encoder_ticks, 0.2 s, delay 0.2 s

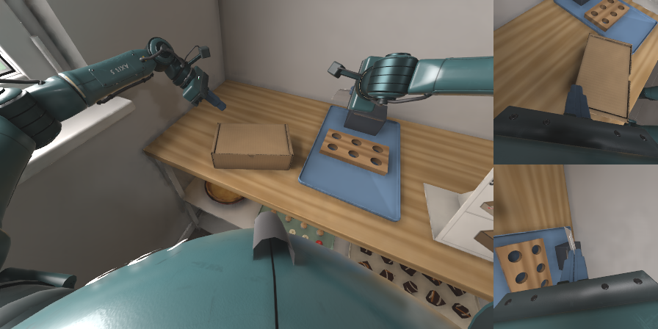R joints 115 44 -121 107 -139 62 3, 618 -245 1056, 83 -18 -53, 52 -10 85, 0. L joints 83 38 -81 67 -64 64 -61, 612 142 986, 17 -65 -74, -98 -16 -8, 0. Torso joints 387. Base. Head 6 50. Camera 106 8 1311, 64 7 -77, 10 -99 0
3357,2553,666,3261,471,2752,2083,0,2990,2480,1124,2812,1321,2779,1352,0,387,0,0,2048,2115,2618

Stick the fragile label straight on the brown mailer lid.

3356,2437,711,3323,519,2820,2140,0,2991,2480,1124,2812,1322,2779,1352,0,386,0,0,2048,2116,2618
